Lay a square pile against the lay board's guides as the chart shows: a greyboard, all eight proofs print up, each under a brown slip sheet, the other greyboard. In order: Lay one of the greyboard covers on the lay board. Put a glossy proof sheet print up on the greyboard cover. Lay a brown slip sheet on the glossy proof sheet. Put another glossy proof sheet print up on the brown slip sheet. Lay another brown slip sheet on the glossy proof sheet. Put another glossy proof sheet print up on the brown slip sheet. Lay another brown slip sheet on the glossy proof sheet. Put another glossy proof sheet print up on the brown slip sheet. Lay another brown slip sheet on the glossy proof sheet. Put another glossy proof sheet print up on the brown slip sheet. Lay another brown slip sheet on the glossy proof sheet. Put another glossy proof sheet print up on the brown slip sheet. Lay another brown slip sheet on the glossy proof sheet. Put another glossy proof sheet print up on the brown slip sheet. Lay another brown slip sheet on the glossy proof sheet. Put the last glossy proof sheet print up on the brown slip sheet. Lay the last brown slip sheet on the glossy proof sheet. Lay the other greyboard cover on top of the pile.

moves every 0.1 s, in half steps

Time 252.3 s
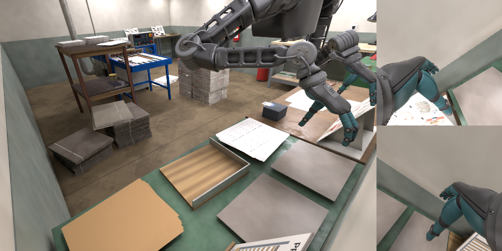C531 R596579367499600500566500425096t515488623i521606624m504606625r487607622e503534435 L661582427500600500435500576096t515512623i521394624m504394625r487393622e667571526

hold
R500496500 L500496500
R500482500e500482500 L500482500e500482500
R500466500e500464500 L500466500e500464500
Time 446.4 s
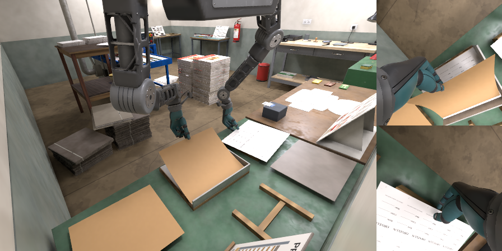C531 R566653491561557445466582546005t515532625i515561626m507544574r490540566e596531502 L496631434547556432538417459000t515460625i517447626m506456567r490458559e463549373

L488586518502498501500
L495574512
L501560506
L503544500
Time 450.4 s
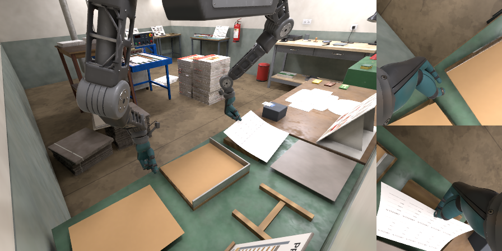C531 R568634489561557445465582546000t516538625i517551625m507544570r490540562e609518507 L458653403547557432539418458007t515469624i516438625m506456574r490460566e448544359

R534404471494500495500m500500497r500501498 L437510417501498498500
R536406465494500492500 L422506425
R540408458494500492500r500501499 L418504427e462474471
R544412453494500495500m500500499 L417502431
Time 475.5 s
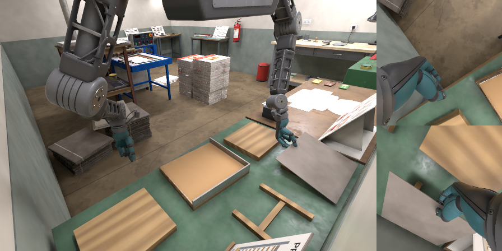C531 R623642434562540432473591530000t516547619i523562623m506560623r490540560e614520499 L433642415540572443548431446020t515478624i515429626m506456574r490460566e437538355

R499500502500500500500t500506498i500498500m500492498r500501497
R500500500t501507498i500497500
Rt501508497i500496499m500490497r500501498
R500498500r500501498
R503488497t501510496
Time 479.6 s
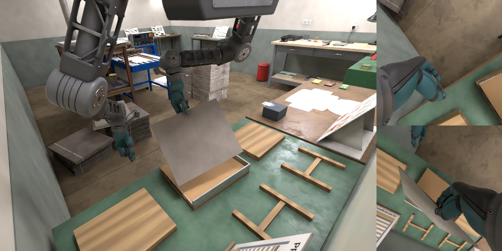C531 R496590425553548430471588538000t518545622i523561624m507559625r490543556e558542493 L433642415540572443548431446020t515478624i515429626m506456574r490460566e437538355

R494500501
hold
hold
R502512501493492505500
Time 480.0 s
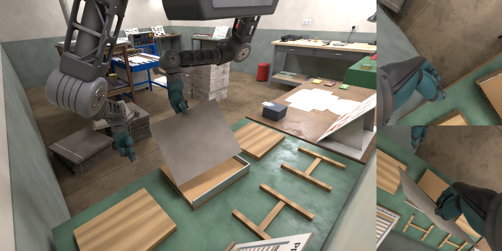C531 R496590425553548431470588538000t518545622i523561625m507559625r490543556e558542493 L433642415540572443548431446020t515478624i515429626m506456574r490460566e437538355

R503528503490484510500
R506546508487480513500t498515493
R508556509489480514500
R512556507492488509500
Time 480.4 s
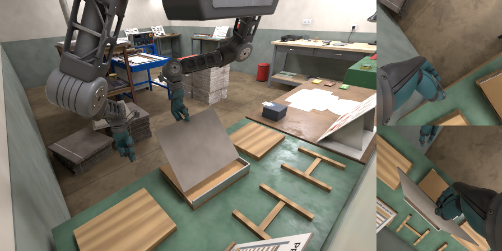C531 R497601426559547435458587525000t517545622i523561625m507559625r490543556e559542494 L433642415540572443548431446020t515478624i515429626m506456574r490460566e437538355

R512552505496494505500
R506550508e500500500
R500552513501502498500
R481560529505504497500
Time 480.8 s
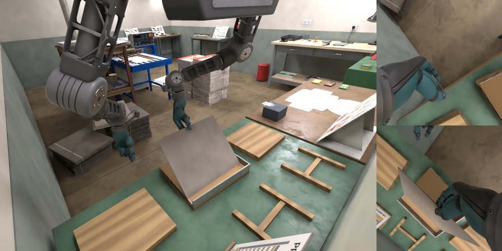C531 R498612429559547435458587525000t517545622i523561625m507559625r490543556e560542493 L433642415540572443548431446020t515478624i515429626m506456574r490460566e437538355

R468570541508504496500
R465580546508504496500t498516492m499490496
R471588538510504498500
R480584525510504498500
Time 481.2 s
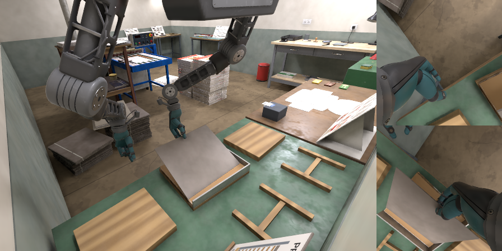C531 R491630437559550437461586531000t516548621i523561625m507559625r490543556e551543488 L433642415540572443548431446020t515478624i515429626m506456574r490460566e437538355

R486576517511504499500t500514493i500495499m499488495
R491572511510502500500
R495566506510502500500
R496552502
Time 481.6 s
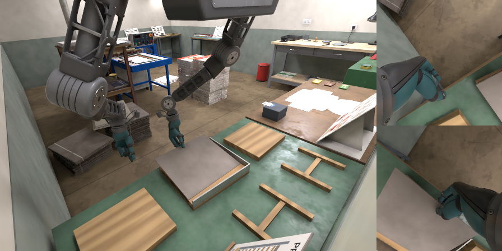C531 R490645440558553439462585537000t516548621i524561625m507559626r490543556e542543480 L433642415540572443548431446020t515478624i515429626m506456574r490460566e437538356

R498536499506502499500
R500518500
hold
R502500501502500501500t501512494i499495498m498486493
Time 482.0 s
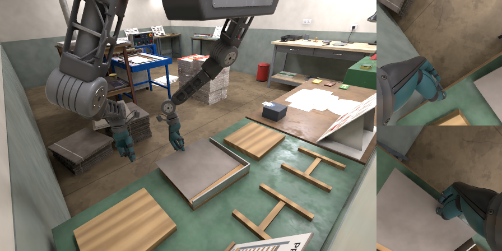C531 R490649440558554439462584539000t516548621i524561625m507560626r490543556e539543477 L433642415540572443548431446020t515478624i515429626m506456574r490460566e437538355

R500500500
R501502498502500501500t501509496i499496499m499490495
R506502492505500504500t500503499i500499500m501496499
R514504486509500508500t500499500i500501500m501501500
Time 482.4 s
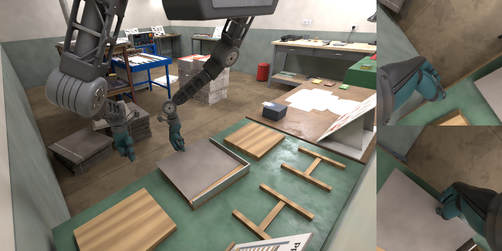C531 R490649439557557441460582541000t516548621i523562625m507560627r490543556e540543477 L433642415540572443548431446020t515478624i515429626m506456574r490460566e437538355

R514510486511500509500t500497500i500503500m501503500e524504509
R508514491512500510500t500495500i500504500m500504499
R500510500511500512500t499478503i500513500m500512499r500498504
R497504503511500512500t499473503m499514499r500497506
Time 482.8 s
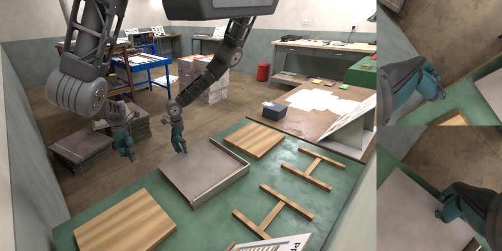C531 R491652438551567447453574548028t515529623i523573625m507572625r490541559e545545479 L433642415540572443547431446020t515478624i515429626m506456574r490460566e437538355

R489502517511500512500t500479502i500505500m499515500r500498508
R482498524513500513500t500493501i500499500m499503500
R482496524511502509500i500496500m500497501r500500504
R488494518508502506500
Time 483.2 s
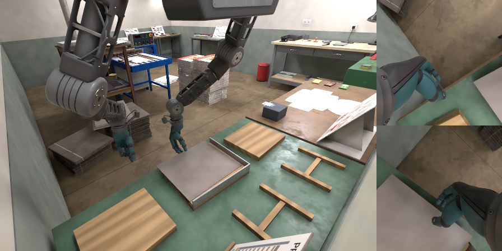C531 R488651443546574452449567554036t515522624i523572625m506574626r490540565e546544481 L433642415540572443548431446020t515478624i515429626m506456574r490460566e437538355

R492496509
hold
hold
hold
hold
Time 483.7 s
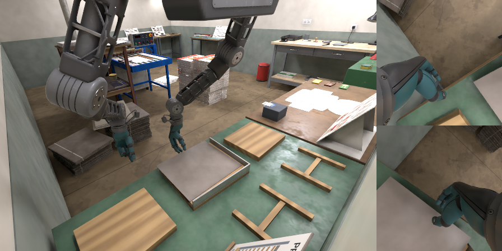C531 R487651443546575452448566554035t515522624i523571625m506572626r490540566e547544481 L433642415540572443548431446020t515478624i515429626m506456574r490460566e437538355

R508492509501504498500t500488500i500512500m500512499 L511500493503500500500
R518484520503512497500t500487500i500513500 L526500485506502502500
R533474535505520494500m500510500 L547500471510504503500
R546464548506526492500e556492549 L562502463515506504500
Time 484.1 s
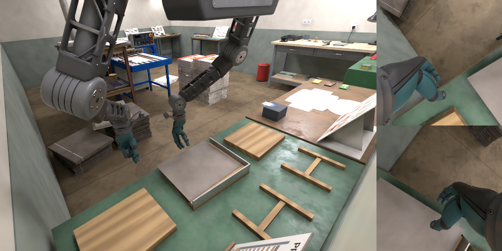C531 R492646449542575450456566562059t515510624i523584625m506584625r490540566e552544485 L440642411538576447547435441020t515478624i515429626m506456574r490460566e439537350

R557460560505520494500e568484559 L575504450516506506500
R565458569501512496500e574478561 L586506446516504506500
R570458573498506496500e577470561 L588508440512504505500
R570460576e574464558 L585512438509502505500
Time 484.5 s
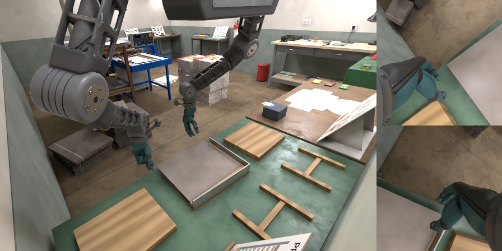C531 R506637464540575447464566566060t515509624i523584625m506585626r490540566e568539498 L458643399533582453547443433020t515478624i515429626m506456574r490460566e445532337

R570462576497500497500 L578522437506500505500
R571464574494500495500 L575530437503500503500
R573466575494498495500 L560530456
R573470575494498495500 L543524476502500501500
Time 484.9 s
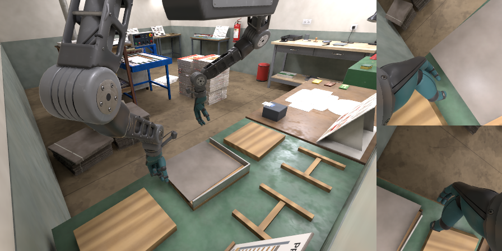C531 R521630480542572445465569563060t515509624i523584625m506585626r490540566e583530509 L473648388531584455548446431020t515478624i515429626m506456574r490460566e455530330

R574472574492500494500 L533514498
R574476574491500492500 L528508513
R566480568492500494500e540452527 L523502519
R558486558494500495500 L520500517
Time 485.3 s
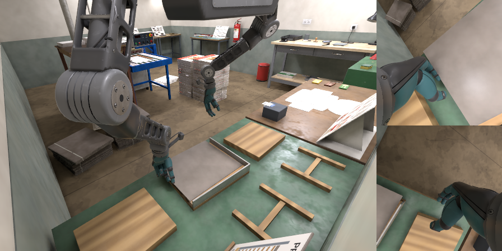C531 R536624495545567441468574559060t515509624i523584625m506585626r490540566e594520515 L478650390531584456549446431020t515478624i514429625m506456574r490460566e460532331

R545492543495500496500 L515500510
R530494530495500496500 L509500505
R514496514 L494494498i501500500
L480488496
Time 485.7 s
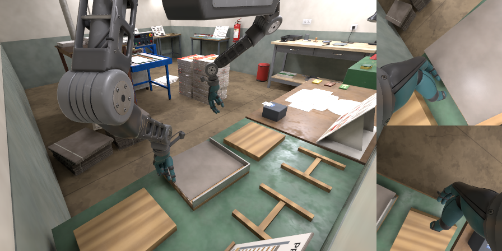C531 R542623500547564439470576558060t515509624i523584625m506585626r490540566e598516517 L478649391531584456549446431021t515478624i515428626m506456574r490460566e460533331

L471482510
L469476534498500499500
L472474568497500497500
L477476590495500496500
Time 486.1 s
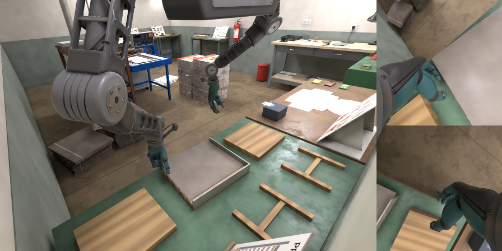C531 R542623500547564439470576558060t515509624i523584625m506585626r490540566e598516517 L472644401532583455548445432021t515478624i515428626m506456574r490460566e456533334

L486484602494502495500
L494494604492502494500
L503500606491500492500e503544593
L516502604492500494500e508540597
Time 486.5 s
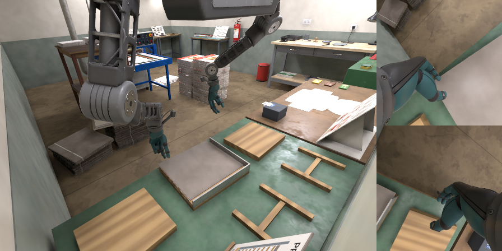C531 R542623500547564439470576558060t515509624i523584625m506585626r490540566e598516517 L471643423536579450545439435021t515478624i515428626m506456574r490460566e456543351

L535506593494500495500
L553514577
L561524558498500499500
L558530537
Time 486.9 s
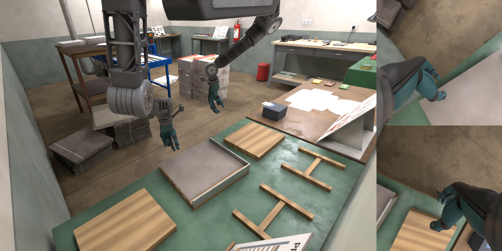C531 R542623500547564439470576558060t515509624i523584625m506585626r490540566e598516517 L482647438537577448544436437021t515478624i515428626m506456574r490460566e462548369

L548522508
L536510485
L529504472
L524502471
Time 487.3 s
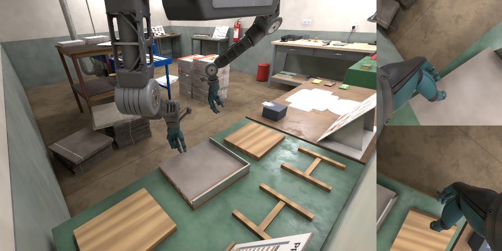C531 R541623500547564439470576558060t515509624i523584625m506585626r490540566e598516517 L489649436537577448544437437022t515478624i515426626m506456574r490460566e467549370

L523502472
L524502471i500504499
L517502480
L506502489i500506499
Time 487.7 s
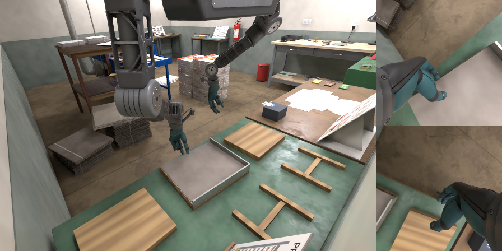C531 R541623500547564439470576558060t515509624i523584625m506585626r490540566e598516517 L493649433537578449544437436023t515478624i514424625m506456574r490460566e468548366

L498500499i501507500
L492494509i501508500
L485486524496500499500
L481478539493500496500i500503499
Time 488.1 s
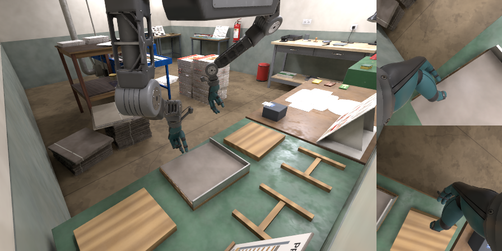C531 R542623500547564439470576558060t515509624i523584625m506585626r490540566e598516517 L490647436537576447544435438019t515478624i515432625m506456574r490460566e468549368

L484470544486500491500i500498500
L493468541480500486500
L497472532481500485500
L499478523486500489500i500499500
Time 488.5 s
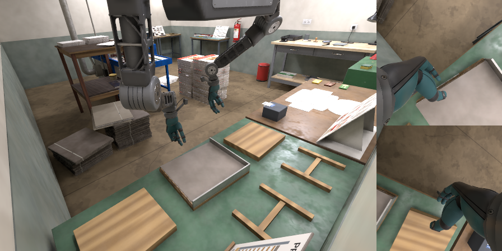C531 R542623500547564439470576558060t515509624i523584625m506585626r490540566e598516517 L489641443544565438537424446020t515478624i515430625m506456574r490460566e466549379

L501488508491500495500
L500496503
hold
hold
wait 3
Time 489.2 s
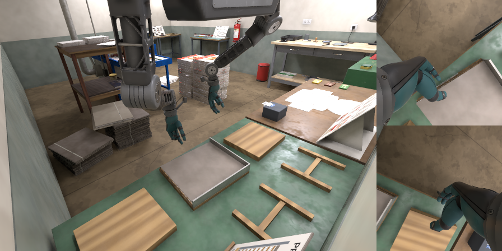C531 R542623500547564439470576558060t515509624i523584625m506585626r490540566e598516517 L489640444545563437537422449020t515478624i516429625m506456574r490460566e466549381

L491492498t500512500i499487500
L481484492499498502500t500513500i499486500
L464474484496496505500
L449466476495494506500
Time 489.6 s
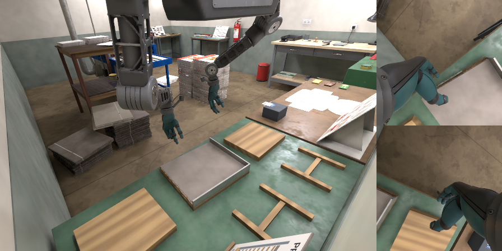C531 R542623500547564439470576558060t515509624i523584625m506585626r490540566e598516517 L484635442545563437539423451039t515490624i515416625m506456574r490460566e464549378

L432464472496494505500e460494464
L419464467497496503500
L411468463
L412472462499500502500
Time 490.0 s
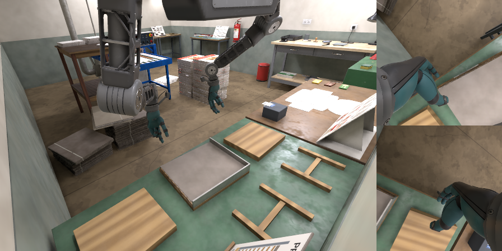C531 R542623500547564439470576558060t515509624i523584625m506585626r490540566e598516517 L466628434545563437542423453040t515491624i515415625m506456574r490460566e455547369

L411476463
L411480463500500500500
L419486467
L432492472502500501500
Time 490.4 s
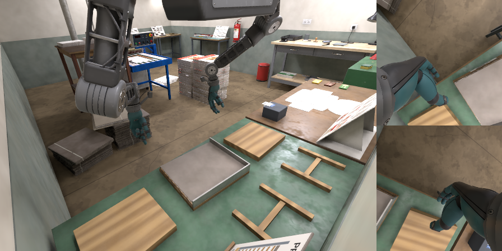C531 R541623500547564439470576558060t515509624i523584625m506585626r490540566e598516517 L448624426545564437543423453040t515491624i515415625m506456574r490460566e447544361

L450496482
L469500487
L484500494
hold
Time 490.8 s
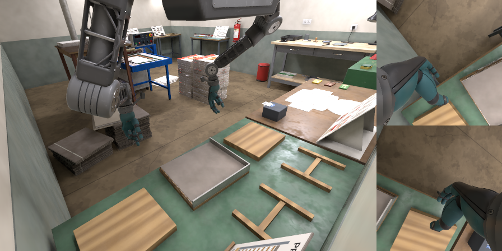C531 R542623500547564439470576558060t515509624i523584625m506585626r490540566e598516517 L442624424544564437543424452040t515491624i515415625m506456574r490460566e444542359

hold
hold
hold
hold
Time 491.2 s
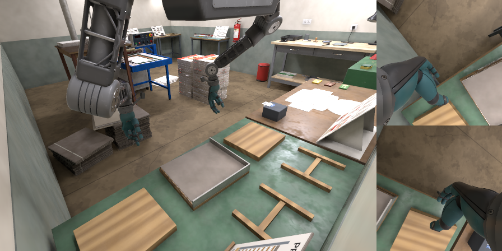C531 R542623500547564439470576558060t515509624i523584625m506585626r490540566e598516517 L442624424544564437543424452040t515491624i515415625m506456574r490460566e444542359

hold
hold
hold
hold
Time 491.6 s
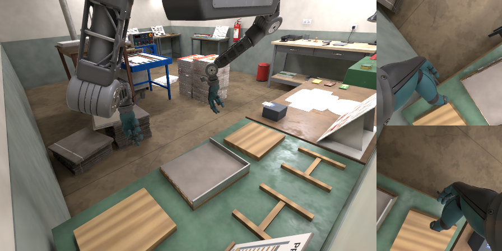C531 R542623500547564439470576558060t515509624i523584625m506585626r490540566e598516517 L442624424544564437543424452040t515491624i515415625m506456574r490460566e444542359

done
